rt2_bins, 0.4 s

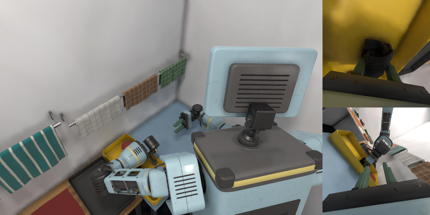R 472 120 171, -54 84 0, 21 14 97, 36. L 370 398 37, 6 51 -86, -51 75 41, 47. Base. Camera -264 391 1099, 70 -17 -70, -21 -98 2

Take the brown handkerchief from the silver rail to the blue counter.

0 128 128 128 128 128 128 171 127 121 141 116 121 128 140 128 128 128
